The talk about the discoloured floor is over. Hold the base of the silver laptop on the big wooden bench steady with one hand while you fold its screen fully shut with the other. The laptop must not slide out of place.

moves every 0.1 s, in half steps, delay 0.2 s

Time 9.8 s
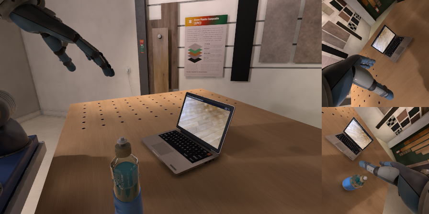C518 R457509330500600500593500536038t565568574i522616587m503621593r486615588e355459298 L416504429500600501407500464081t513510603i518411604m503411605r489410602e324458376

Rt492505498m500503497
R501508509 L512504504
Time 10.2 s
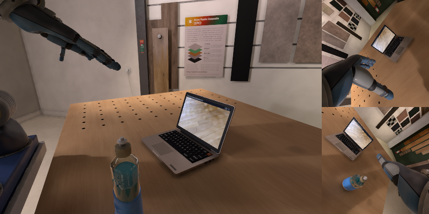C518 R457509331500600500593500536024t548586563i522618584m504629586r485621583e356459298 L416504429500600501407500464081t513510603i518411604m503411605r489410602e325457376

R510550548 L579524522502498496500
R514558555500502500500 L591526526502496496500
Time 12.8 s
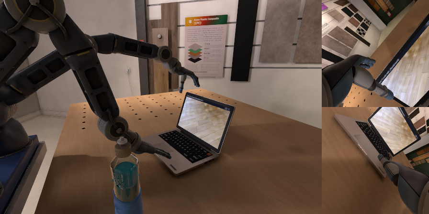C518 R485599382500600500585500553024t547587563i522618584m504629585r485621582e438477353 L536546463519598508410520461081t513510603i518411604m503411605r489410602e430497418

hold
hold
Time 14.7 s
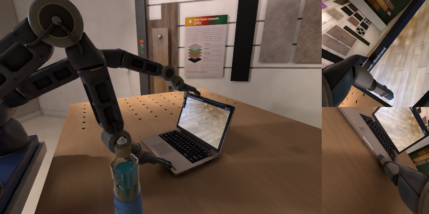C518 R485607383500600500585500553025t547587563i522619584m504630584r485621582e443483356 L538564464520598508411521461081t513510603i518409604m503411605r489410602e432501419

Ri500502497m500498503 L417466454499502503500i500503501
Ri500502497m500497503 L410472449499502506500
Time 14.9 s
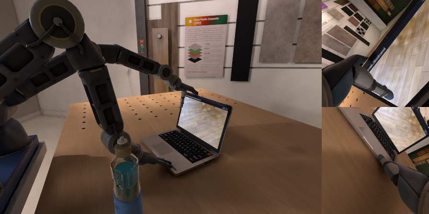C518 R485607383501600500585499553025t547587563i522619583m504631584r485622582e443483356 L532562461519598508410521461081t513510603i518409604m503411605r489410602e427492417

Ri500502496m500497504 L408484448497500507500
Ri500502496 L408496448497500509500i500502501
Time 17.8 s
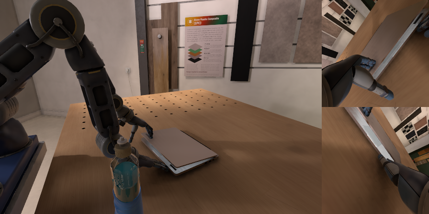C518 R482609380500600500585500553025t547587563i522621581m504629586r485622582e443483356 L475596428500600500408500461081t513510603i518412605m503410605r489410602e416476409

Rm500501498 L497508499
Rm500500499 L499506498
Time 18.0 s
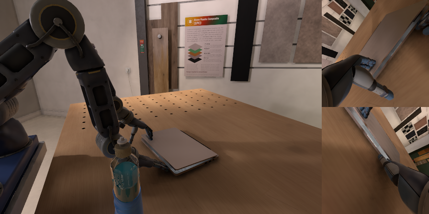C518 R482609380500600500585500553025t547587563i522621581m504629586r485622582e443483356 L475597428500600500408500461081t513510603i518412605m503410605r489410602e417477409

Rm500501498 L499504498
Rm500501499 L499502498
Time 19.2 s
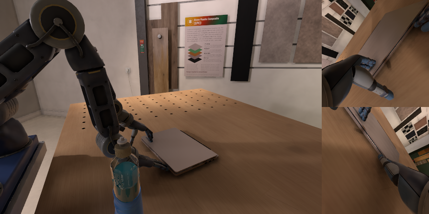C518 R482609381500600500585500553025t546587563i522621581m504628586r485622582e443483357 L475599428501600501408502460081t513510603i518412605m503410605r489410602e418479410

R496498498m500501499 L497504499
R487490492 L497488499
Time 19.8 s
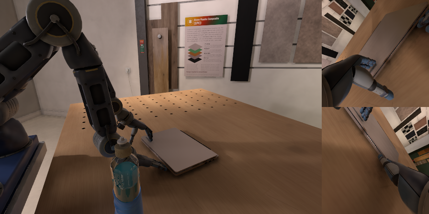C518 R478606379500600500585500553025t546587563i522621581m504628587r485622582e439478354 L474594428500600500408500461081t513510603i518412605m503410606r489410602e413473408

R473416484m500499500 L452420496
R479436490m500503497 L457442497
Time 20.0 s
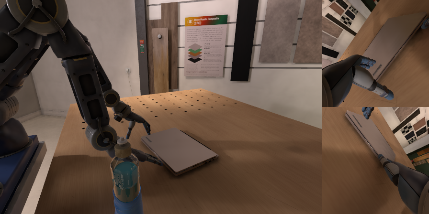C518 R475596376500600500585500553024t546587563i522621581m504627589r485622582e431470349 L470584428500600500408500460081t513510603i518412605m503410606r489410602e404466405

R486458493 L469462496
R492478495 L483482497
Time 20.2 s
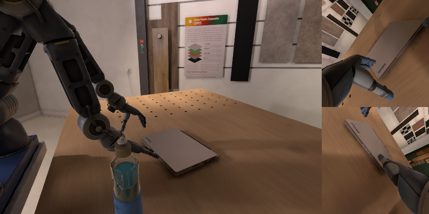C518 R473589375500600500585500553023t546587563i522621581m504625590r485622582e427466347 L467578428500600500408500460081t513510603i518412605m503410606r489410602e400463404

Rm500500499
Rm500500499 L497498499
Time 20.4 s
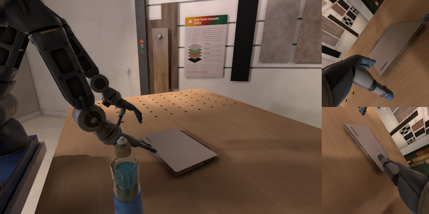C518 R471584374500600500585500553024t546587563i522621581m504628587r485622582e422463344 L463573427500600500408500460081t513510603i518412605m503410606r489410602e394460402

hold
Rm500499500
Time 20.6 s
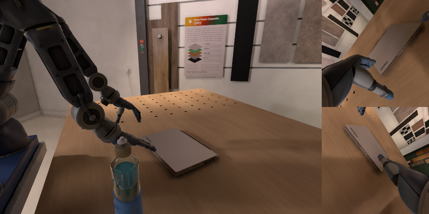C518 R471584374500600500585500553024t546587563i522621581m504627588r485622582e421463344 L462573427500600500408500460081t513510603i518412605m503410606r489410602e394460402

Rm500503496
hold
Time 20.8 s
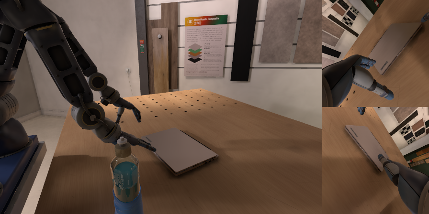C518 R471584374500600500585500553023t546587563i522621581m504626590r485622582e422463344 L462573427500600500408500460081t513510603i518412605m503410606r489410602e394460402

hold
hold
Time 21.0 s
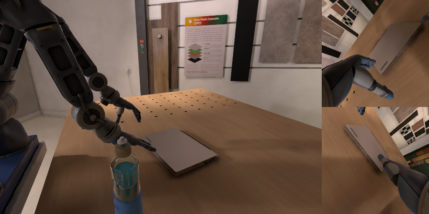C518 R471584374500600500585500553023t546587563i522621581m504625591r485622582e422463344 L462573427500600500408500460081t513510603i518412605m503410606r489410602e394460402

hold
hold
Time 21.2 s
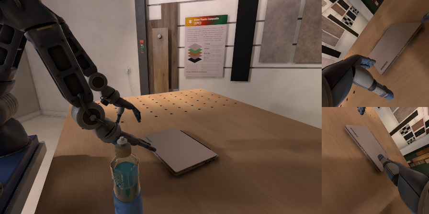C518 R471584374500600500585500553023t546587563i522621581m504626589r485622582e422463344 L462573427500600500408500460081t513510603i518412605m503410606r489410602e394460402

hold
hold
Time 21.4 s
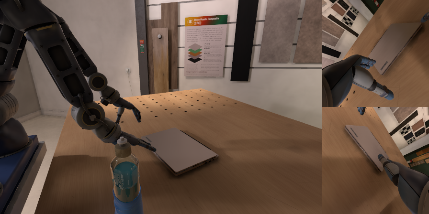C518 R471584374500600500585500553024t546587563i522621581m504626589r485622582e422463344 L462573427500600500408500460081t513510603i518412605m503410606r489410602e394460402

done
